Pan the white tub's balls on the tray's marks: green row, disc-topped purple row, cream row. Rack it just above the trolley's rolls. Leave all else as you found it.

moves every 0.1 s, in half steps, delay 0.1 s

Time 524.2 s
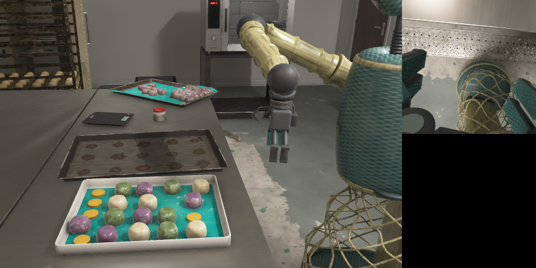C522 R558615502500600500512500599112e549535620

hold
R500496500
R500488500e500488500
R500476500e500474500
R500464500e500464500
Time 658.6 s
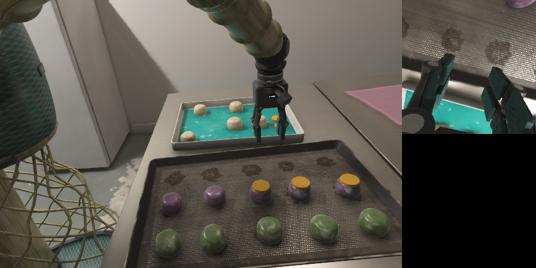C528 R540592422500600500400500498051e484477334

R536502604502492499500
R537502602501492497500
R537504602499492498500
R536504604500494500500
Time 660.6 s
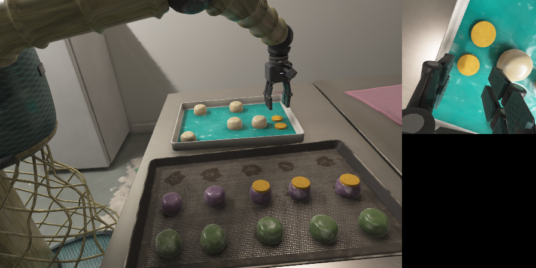C528 R560602481500600500401500490051e496496392

R501556504
R501546502
R501532502
R503522501
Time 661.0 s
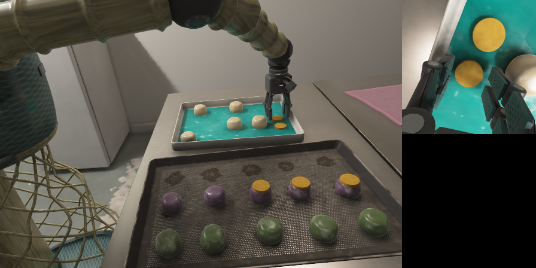C528 R560612481500600500401500490051e497503394

hold
R501506502
R499502503500500500485
hold
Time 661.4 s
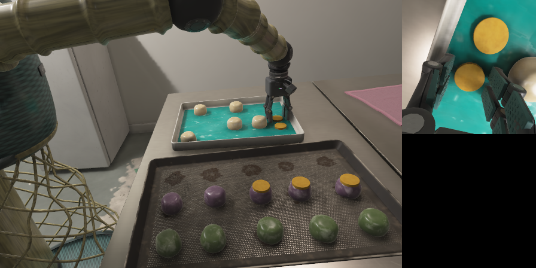C528 R560613481500600500401500490050e497503394

hold
hold
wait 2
R503490501
R503472501
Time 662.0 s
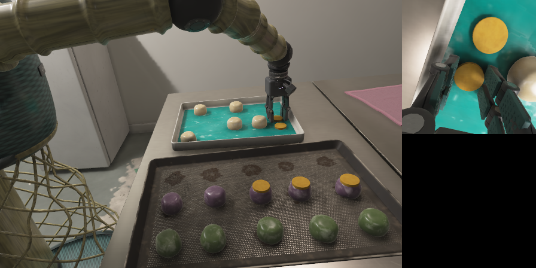C528 R560613481500600500401500490039e497503394

R499444498
R492426490
R478428464
R461448438e492432422
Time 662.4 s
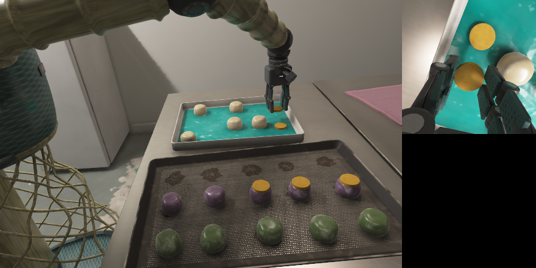C528 R558598478501600500401501490039e496492386

R451472416e490444405
R444488410e487458400
R441498407
R442500409
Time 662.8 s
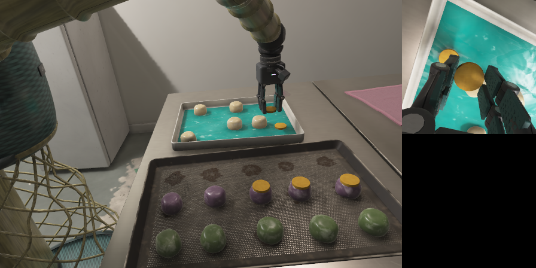C528 R547594458501600501401501489039e493482365

R441502407
R441500407
R441502407
R441502407
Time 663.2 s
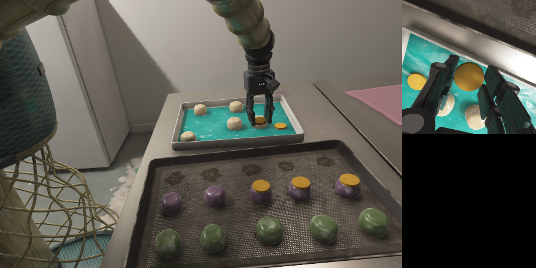C528 R534594438501600501401501489039e487476344

R441504407
R443502406499500503500
R441504407
R441504407
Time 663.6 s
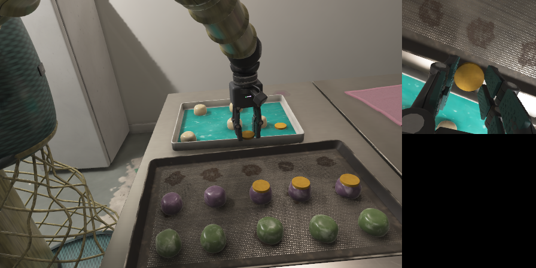C528 R523593420501600501401501489039e480475329

R443506408
R443506408
R441508407
R441508407
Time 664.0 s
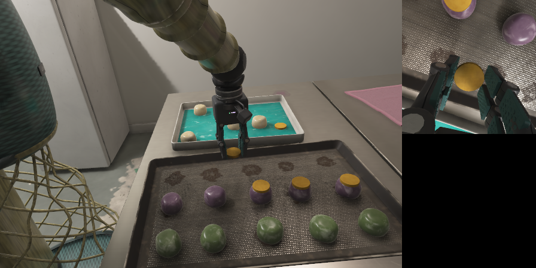C528 R508594397501600501401501489039e465477302

R443512408
R449520417
R467538446
R485550478
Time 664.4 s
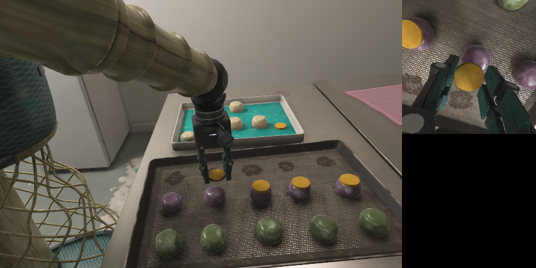C528 R498599380501600501401501489039e451484286

R498544494
R503528501
R500512500
hold
